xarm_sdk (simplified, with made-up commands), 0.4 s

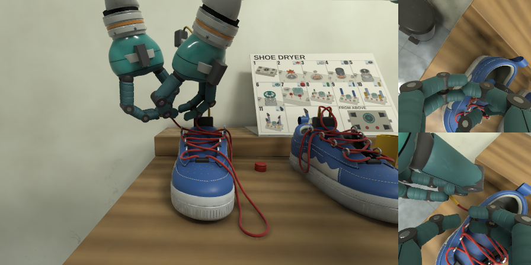R 525 41 132, 48 39 -79, 67 -74 4, 9, tips 0 -13 129, 12 13 130, -12 13 130. L 541 85 130, 34 -19 -92, 47 -81 34, 0, tips 0 6 128, 12 -5 130, -12 -6 130. Base. Head 0 10. Camera 188 0 159, 98 0 -17, 0 -100 0
right.set_servo_cartesian([524.6, 40.8, 132.2, 177.2, -38.0, 43.6])
right.set_gripper_position(63)
right.move_thumb(0.0, -13.5, 129.2)
right.move_index(11.5, 13.0, 130.3)
right.move_middle(-11.5, 13.0, 130.4)
left.set_servo_cartesian([541.3, 84.5, 129.5, 159.7, -10.4, 34.1])
left.set_gripper_position(0)
left.move_thumb(0.0, 6.0, 128.4)
left.move_index(11.5, -4.6, 129.6)
left.move_middle(-11.5, -5.9, 129.8)
base.move(0.0, 0.0, 0.0)
head.move(0.0, 10.0)

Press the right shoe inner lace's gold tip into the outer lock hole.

right.set_servo_cartesian([530.1, 61.3, 125.8, 181.3, -39.0, 42.5])
right.set_gripper_position(46)
right.move_thumb(0.0, -11.5, 128.6)
right.move_index(11.5, 11.4, 129.8)
right.move_middle(-11.5, 10.9, 130.0)
left.set_servo_cartesian([541.3, 84.8, 129.4, 159.7, -10.4, 34.1])
left.move_thumb(0.0, 5.1, 127.4)
left.move_index(11.5, -4.1, 129.2)
left.move_middle(-11.5, -4.8, 129.3)
head.move(0.1, 10.0)
